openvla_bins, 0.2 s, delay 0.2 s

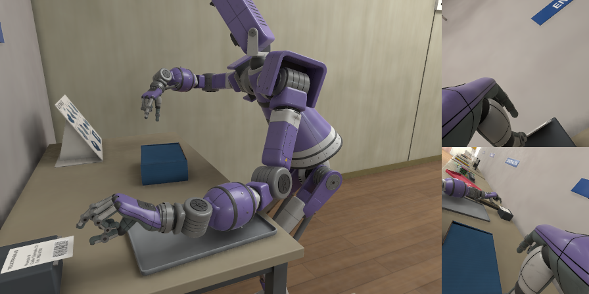R -293 -127 1248, -6 100 0, -24 -2 -97, 58, tips 15 -3 125, 15 97 125, 6 44 74, -10 40 66. L -267 171 595, -83 52 -22, 40 82 42, 16, tips 15 -25 124, 15 -68 125, 6 -43 74, -10 -40 66. Base. Camera 1230, -1 -96 -29

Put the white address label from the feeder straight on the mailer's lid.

128 128 128 128 128 128 155 128 128 128 128 128 128 128 128 128 128 128 128 128 128 128 128 128 129 43 128 128 128 128 128 128 128 128 128 128 128 128 128 128 128
